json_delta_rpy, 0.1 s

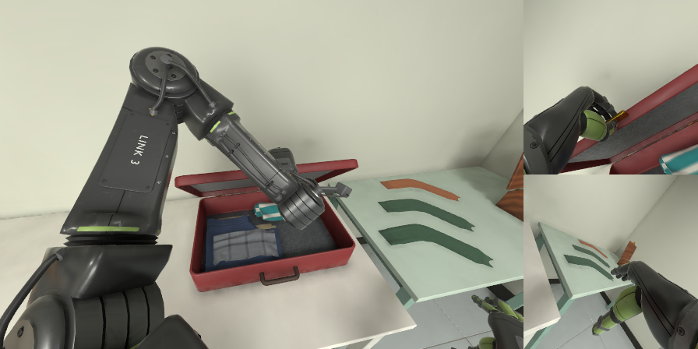R 504 -238 181, 49 2 -87, 87 -1 49, 96, tips 15 -13 123, 22 106 124, 4 107 126, -13 107 122, -28 104 102. L 480 289 410, 49 53 -70, -48 -51 -72, 3, tips 16 -40 122, 21 -58 125, 4 -59 124, -12 -59 122, -28 -57 109. Base. Head 37 34. Camera 93 53 700, 66 50 -57, 61 -80 0

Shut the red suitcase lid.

{"left": {"position": {"x": 1.9, "y": 2.2, "z": -0.3}, "grip": 0.00}, "base": {"forward": -2.1, "left": -2.3, "turn_left": 0.0}}
